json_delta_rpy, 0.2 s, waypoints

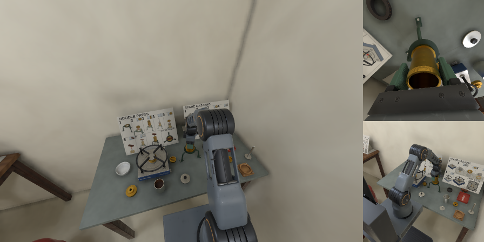R 547 -28 154, -1 0 -100, -95 32 1, 64. Base. Camera 23 148 803, 75 -16 -64, -21 -98 0

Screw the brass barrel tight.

{"arm": {"position": {"x": -0.1, "y": -0.4, "z": 0.3}, "rotation": {"roll": 0.4, "pitch": -0.1, "yaw": 50.8}}}
